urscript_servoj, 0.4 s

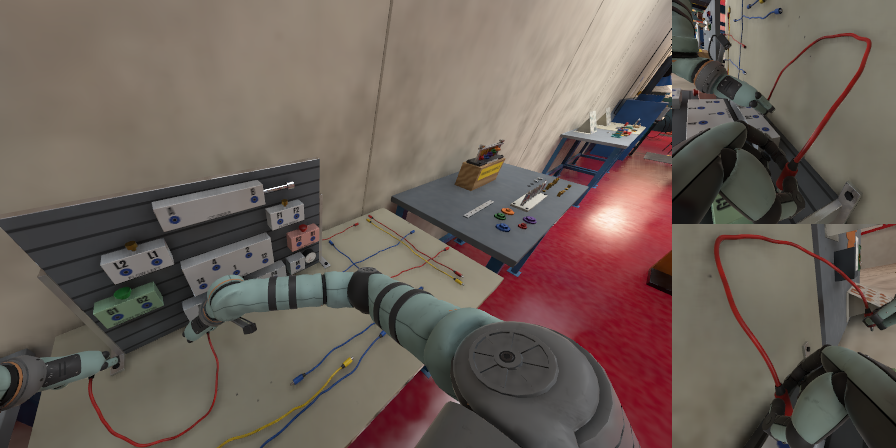R joints 56 28 -59 84 62 -58 -23, 552 -9 68, 56 -15 -82, 1 98 -18, 2, tips 16 28 90, 15 47 91, 6 38 52. L joints 35 38 -22 101 80 -84 -44, 540 179 134, 57 14 -81, 1 98 17, 2, tips 15 -28 91, 17 -47 92, 5 -37 53. Torso joints 290. Base. Head -38 31. Camera 107 -54 636, 64 -52 -57, -61 -79 5
servoj([0.9852, 0.4860, -1.0354, 1.4716, 1.0763, -1.0190, -0.4086]) # right
rq_move(250) # right
set_thumb([0.016, 0.028, 0.090]) # right
set_index([0.015, 0.047, 0.091]) # right
set_middle([0.006, 0.038, 0.052]) # right
servoj([0.6137, 0.6621, -0.3844, 1.7704, 1.3996, -1.4576, -0.7622]) # left
rq_move(248) # left
set_thumb([0.015, -0.028, 0.091]) # left
set_index([0.017, -0.047, 0.092]) # left
set_middle([0.005, -0.037, 0.053]) # left
set_torso([0.290])
set_base([0.000, 0.000, 0.0000])
set_head([-0.6564, 0.5413])

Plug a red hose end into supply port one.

servoj([0.9949, 0.4626, -1.0408, 1.3900, 1.0876, -0.9550, -0.4966]) # right
rq_move(255) # right
set_thumb([0.018, 0.047, 0.080]) # right
set_index([0.020, 0.029, 0.078]) # right
servoj([0.6192, 0.6502, -0.3857, 1.7409, 1.3900, -1.4368, -0.8017]) # left
rq_move(255) # left
set_thumb([0.016, -0.037, 0.086]) # left
set_index([0.017, -0.038, 0.086]) # left
set_middle([0.005, -0.038, 0.054]) # left
set_base([0.000, 0.000, -0.0001])
